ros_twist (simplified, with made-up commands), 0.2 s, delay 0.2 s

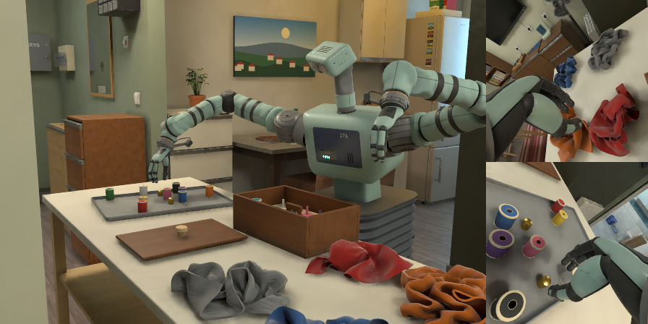R 505 -509 69, 0 0 -100, 96 26 0, 37, tips 13 14 105, 18 64 105, 3 64 106. L 521 385 262, 0 0 -100, -96 -28 0, 21, tips 12 -23 104, 18 -56 105, 3 -56 105. Base. Camera 1515 948 442, -69 -70 -17, -71 70 0

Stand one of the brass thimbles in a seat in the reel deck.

right_twist: {linear: {x: 0.000, y: -0.001, z: -0.001}, angular: {x: 0.00, y: 0.00, z: 0.00}}
right_gripper: {position: 0.038}
right_thumb: {thumb_x: 0.000, thumb_y: 0.000, thumb_z: 0.000}
right_index: {index_x: 0.000, index_y: 0.000, index_z: 0.000}
right_middle: {middle_x: 0.000, middle_y: 0.000, middle_z: 0.000}
left_twist: {linear: {x: 0.000, y: 0.000, z: 0.000}, angular: {x: 0.00, y: 0.00, z: 0.00}}
left_gripper: {position: 0.021}
left_thumb: {thumb_x: 0.000, thumb_y: 0.000, thumb_z: 0.000}
left_index: {index_x: 0.000, index_y: 0.000, index_z: 0.000}
left_middle: {middle_x: 0.000, middle_y: 0.000, middle_z: 0.000}
cmd_vel: {linear: {x: 0.000, y: 0.000}, angular: {z: 0.00}}
